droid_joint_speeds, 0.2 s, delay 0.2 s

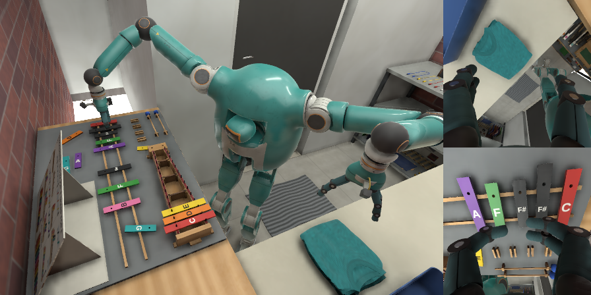R joints 57 124 -80 99 -58 56 -70, 269 -622 901, 0 4 -100, -63 -77 -3, 27, tips 0 -23 130, 12 21 131, -12 21 131. L joints 14 106 23 115 -66 101 -55, 340 402 1080, 0 0 -100, 0 -100 0, 126, tips 0 75 145, 12 -74 147, -12 -74 147. Torso joints 452. Base. Camera 929 256 1646, -70 -31 -65, -46 89 8

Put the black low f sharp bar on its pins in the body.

[-0.06, -0.14, -0.21, -0.25, 0.19, -0.14, -0.33, 0.79, 0.000, 0.000, 0.000, 0.000, 0.000, 0.000, 0.000, 0.000, 0.000, 0.00, -0.02, 0.01, 0.01, -0.01, 0.02, 0.01, 0.00, 0.000, 0.000, 0.000, 0.000, 0.000, 0.000, 0.000, 0.000, 0.000, 0.000, 0.000, 0.000, 0.00]
